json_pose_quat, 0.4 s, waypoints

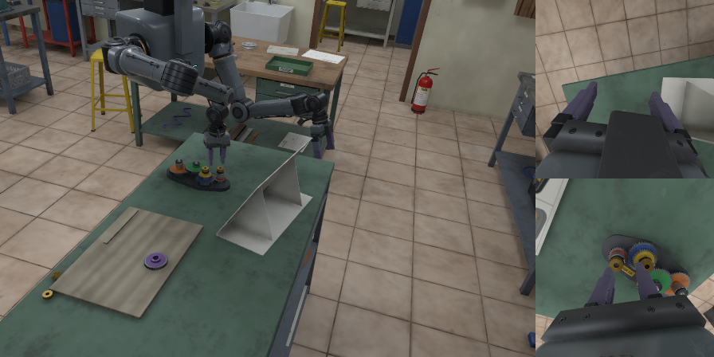R 313 -32 120, 0 0 -100, -51 -86 0, 39. L 609 310 152, 34 0 -94, 0 -100 0, 94. Base. Camera 1355 -1163 1031, -48 69 -54, 79 61 8
{"right": {"position": [0.313, -0.032, 0.120], "rotation": [0.001, 0.964, -0.266, -0.001], "gripper": 0.039}, "left": {"position": [0.609, 0.310, 0.152], "rotation": [0.001, -0.985, -0.001, -0.173], "gripper": 0.094}, "base": [0.000, 0.000, 0.000]}

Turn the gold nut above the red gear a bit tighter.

{"right": {"position": [0.320, -0.024, 0.119], "rotation": [0.001, 1.000, 0.009, -0.001]}, "left": {"position": [0.608, 0.310, 0.152]}}
